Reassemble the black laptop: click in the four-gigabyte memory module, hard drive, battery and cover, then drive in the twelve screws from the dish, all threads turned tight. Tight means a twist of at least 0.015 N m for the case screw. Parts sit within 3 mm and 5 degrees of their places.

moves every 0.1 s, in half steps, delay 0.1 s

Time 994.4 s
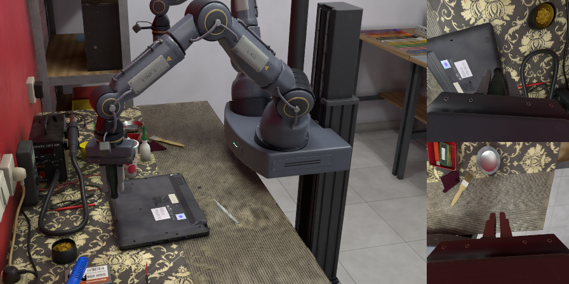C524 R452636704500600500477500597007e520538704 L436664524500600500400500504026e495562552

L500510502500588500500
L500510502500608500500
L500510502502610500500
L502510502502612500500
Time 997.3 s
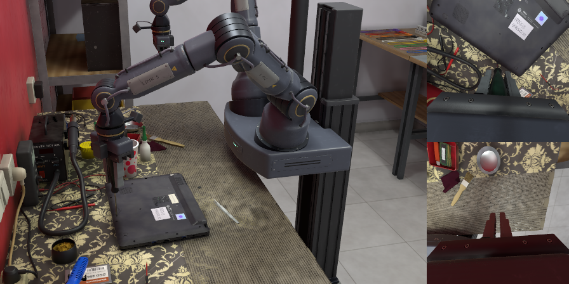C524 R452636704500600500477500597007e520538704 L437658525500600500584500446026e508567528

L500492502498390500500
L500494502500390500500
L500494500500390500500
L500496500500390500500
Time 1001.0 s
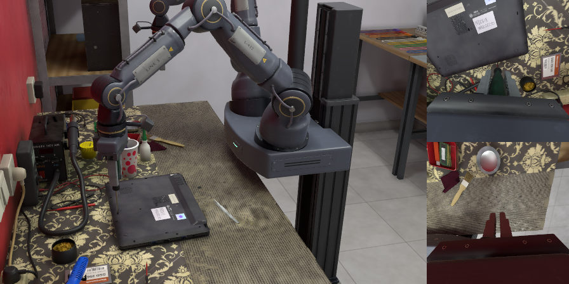C524 R452636704500600500477500597007e520538704 L438658524500600499492499400026e493560565

L496522499502484500500
L496524499500482500500
L498520500498484500500
L500518500500490500500
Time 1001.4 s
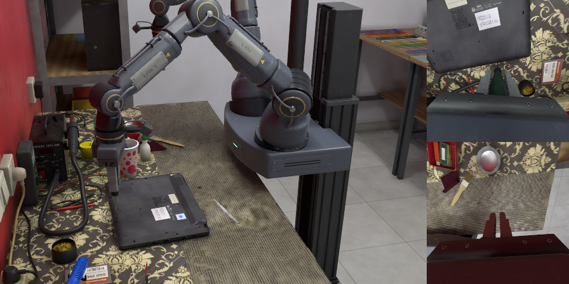C524 R452636704500600500477500597007e520538704 L437663524500600500504500400026e490563565

L500516500500504500500
L502510500500544502500
L502512500500584502500
L502512498500604500500
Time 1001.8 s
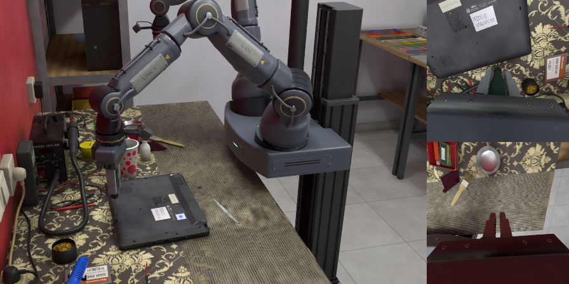C524 R452637704500600500477500597007e520538704 L437664524500600500474500403026e491563562

L502512498500606500500
L502512498500610500500
L504512497500610500500
L504512497500608500500
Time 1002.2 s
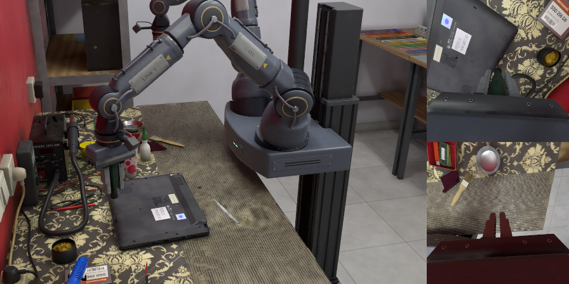C524 R452637704500600500477500597007e519538704 L436664524500600500414500450026e494562556

L502512500500608500500
L502512500500608498500
L502512500500610500500
L504512499500610500500
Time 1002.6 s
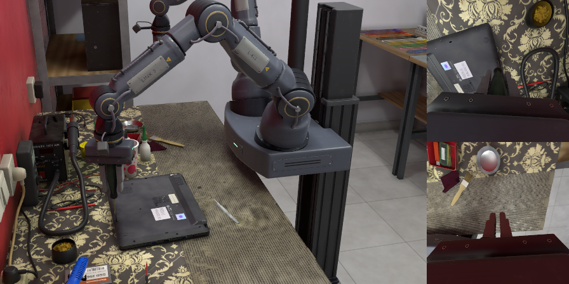C524 R452637704500600500477500597007e520538704 L436664524500600500404500526026e496562549

L504512499500608500500
L502512500500608500500
L502512500500610500500
L504512501500612500500
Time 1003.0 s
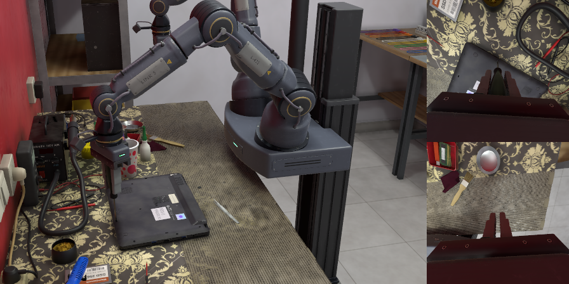C524 R452637704500600500477500597007e520538704 L435664524500600500450500587026e499563543

L504512501500610500500
L504512501500610500500
L504512501500600500500
L504512501500566500500
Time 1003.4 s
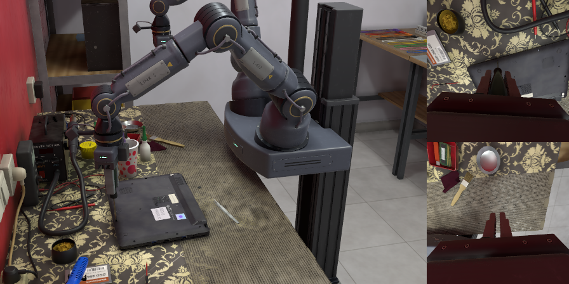C524 R452637704500600500477500597007e520538704 L435664525500600500525500597026e501565538

hold
L504512499500508500500
hold
hold
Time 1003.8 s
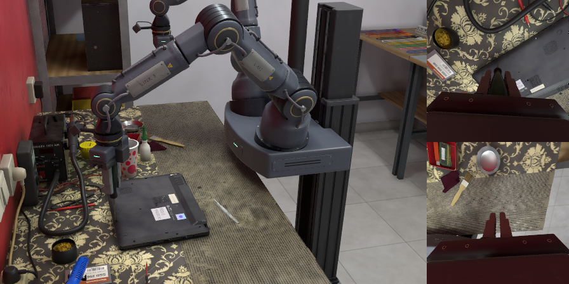C524 R452636704500600500477500597007e520538704 L435664525500600500536500593026e502565537

hold
L506500499
L506486499500496500500
L509474492500468500500
L512466486500434500500
L517474479500410500500
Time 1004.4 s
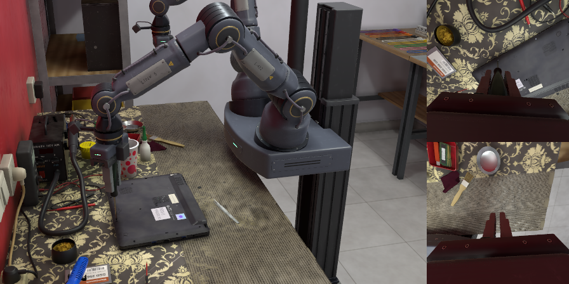C524 R452636704500600500477500597007e520538704 L437660523500600500519500598026e503562539

L518484477500396500500
L518492475500390500500
L518496475500388500500
L520496474500386500500
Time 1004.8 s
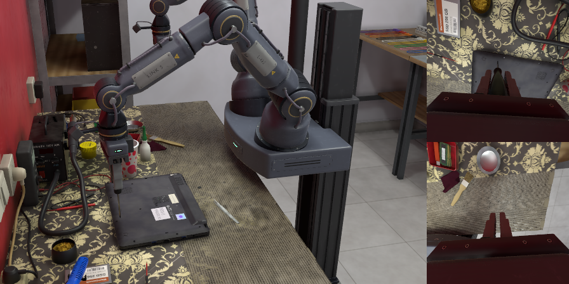C524 R452636704500600500477500597007e520538704 L440657518500600500446500584026e504559542

L520498476500388500500
L520498476500388500500
L520500476500390500500
L520500476500386500500
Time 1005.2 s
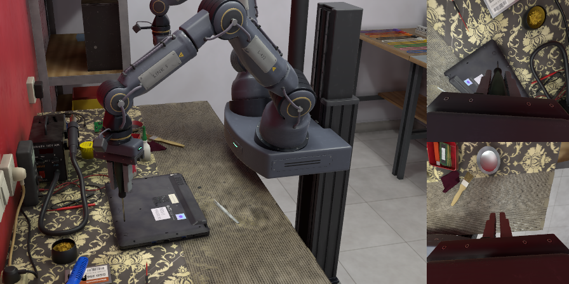C524 R452636704500600500477500597007e520538704 L444657513500600500401500515026e503558546

L520500476500388500500
L519498479500388500500
L521500478500388500500
L521500478500390500500e489502510
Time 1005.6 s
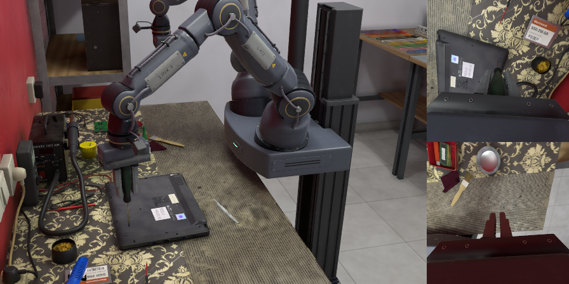C524 R452636704500600500477500597007e520538704 L448657508500600500423500436026e501558549

L520500476500390500500e489504510
L517498479500396500500e486506512
L516500485500410500500e486506512
L511500490498446500500e491504508
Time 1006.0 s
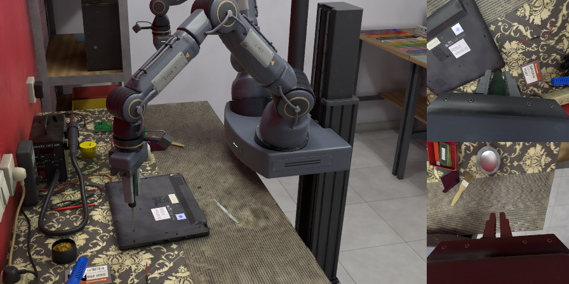C524 R452636704500600500477500597007e520538704 L452658503500600500491500400026e499559552

L506498497498480500500
hold
L502498500500500500500
hold
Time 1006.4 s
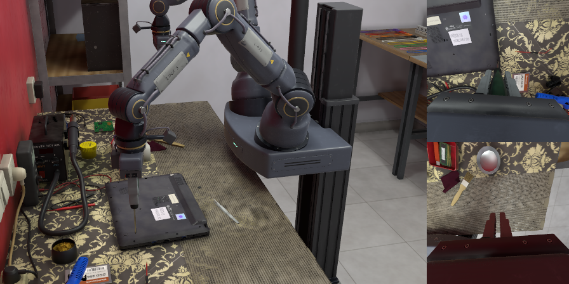C524 R452636704500600500477500597007e520538704 L452658503500600500508500400026e498559552

hold
hold
hold
L498510500500490500500
L496520501500482500500
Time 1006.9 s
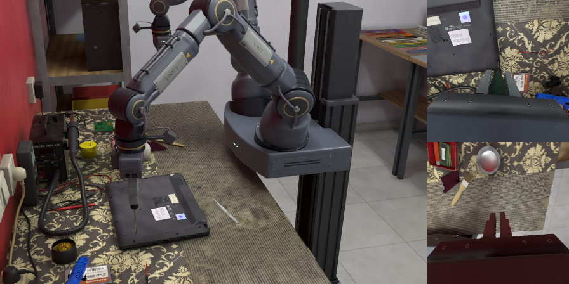C524 R452636704500600500477500597007e520538704 L452659502500600500511500401026e498559552

L496522501500478500500
L498516500500478500500
L500512500
L502510502500504500500
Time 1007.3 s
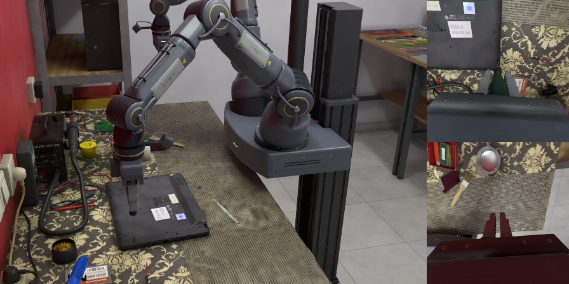C524 R452636704500600500477500597007e520538704 L451663502500600500524500403026e495562552

L502506500500546500500
L502504500500588500500
L502504498502606500500
L502504498502610500500
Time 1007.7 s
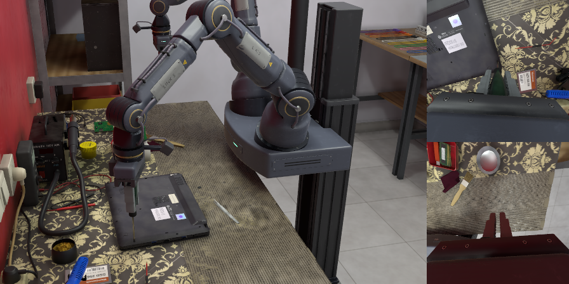C524 R452637704500600500477500597007e520538704 L451663502500600500472500404026e498561548

L502504500502614500500
L502504500500616500500
L502504500500614500500
L502504500502612500500
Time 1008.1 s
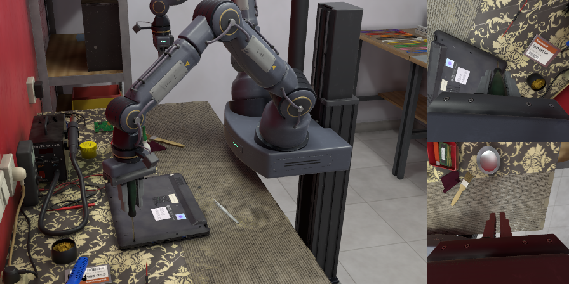C524 R452637704500600500477500597007e520538704 L451663502500600500410500457026e502561542

L502504500502612500500
L502504500500614500500
L502504502500614500500
L502504502500612500500
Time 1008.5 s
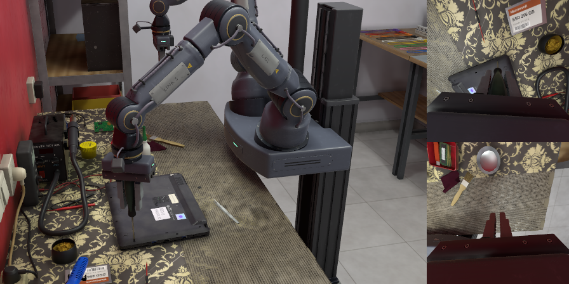C524 R452636704500600500477500597007e520538704 L450663502500600500407500537026e506561537

L502504502500612500500
L502504502500612500500
L502504502500616500500
L504504501500612500500
